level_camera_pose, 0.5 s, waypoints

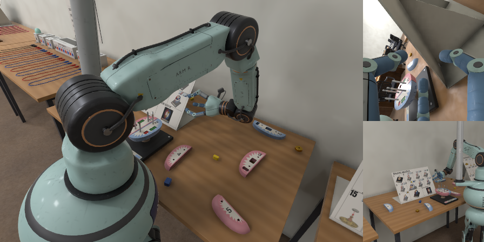R 65 464 790, -81 22 54, 18 98 -12, 56, tips 0 -36 146, 31 18 147, -31 18 147. Base. Camera 598, 2 58 81, 100 -4 0
R516616448419522554518598488056t500500500i500500500m500500500 B500500500

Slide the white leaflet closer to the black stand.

R507616455419522554518598488056
